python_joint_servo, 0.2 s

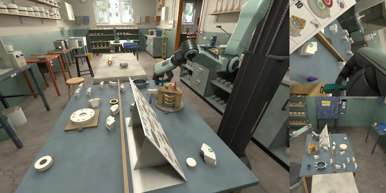R joints -14 12 102 -43 -94 16, 593 -23 190, -19 -46 -87, 92 -38 0, 1, tips 22 39 129, 25 64 131, 8 54 76, -13 51 68. Torso joints 768. Base. Camera 860 692 501, -19 -86 -48, -98 22 -1
arm.servo_j([-0.252, 0.215, 1.782, -0.744, -1.635, 0.274])
arm.gripper.move(0.001)
arm.move_thumb(0.022, 0.039, 0.129)
arm.move_index(0.025, 0.064, 0.131)
arm.move_middle(0.008, 0.054, 0.076)
arm.move_ring(-0.013, 0.051, 0.068)
torso.move(0.768)
base.move(0.000, 0.000, 0.000)

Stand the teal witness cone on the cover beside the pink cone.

arm.servo_j([-0.230, 0.091, 1.972, -0.672, -1.586, 0.103])
arm.move_thumb(0.023, 0.047, 0.125)
arm.move_index(0.026, 0.057, 0.127)
arm.move_ring(-0.013, 0.051, 0.067)
